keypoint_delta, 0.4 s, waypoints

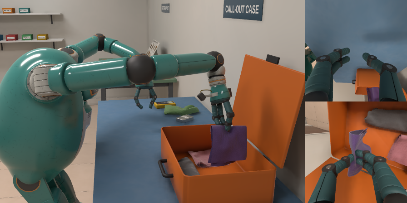R 249 403 1100, 15 92 -35, -35 39 85, 0, tips 0 -12 146, 12 5 146, -12 5 146. L -39 484 1644, 6 94 -34, 99 -1 15, 30, tips 0 24 146, 12 -23 147, -12 -23 146. Base. Camera 1419, 0 27 96, 100 1 0

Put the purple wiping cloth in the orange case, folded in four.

R518536472494495487504496489t500523488i500483492m500484492 L500500500504500501496500499t500500500i500500500m500500500
